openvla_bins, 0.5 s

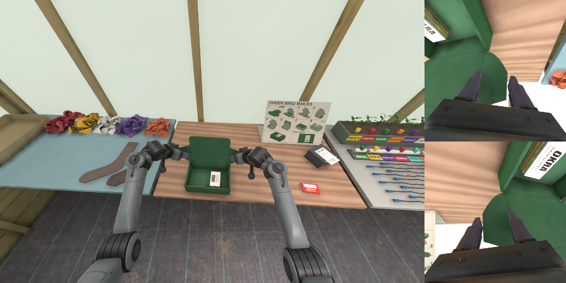R 137 81 789, -23 8 97, -93 27 -25, 56. L -167 63 806, 33 12 94, -86 -38 35, 56. Base. Camera 801, 0 -68 -74

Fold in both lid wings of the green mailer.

112 143 114 128 143 144 151 141 145 112 128 113 112 152 128 128 128
